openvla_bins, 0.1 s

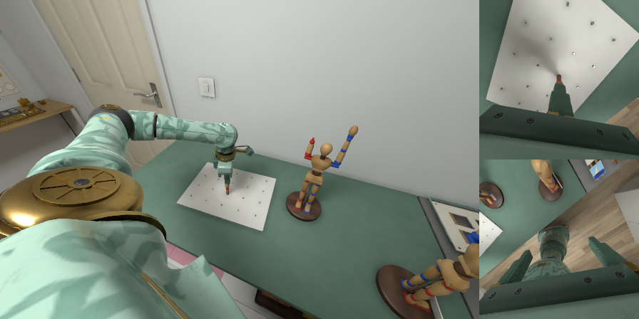R 336 141 119, 0 76 65, 67 48 -57, 110. L -48 83 669, -1 77 64, -4 64 -77, 0. Base. Head 48 40. Camera 587, 0 -76 -64

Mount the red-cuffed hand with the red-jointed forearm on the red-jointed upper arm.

128 128 128 128 128 128 255 128 131 130 128 128 128 1 128 128 128 128 128
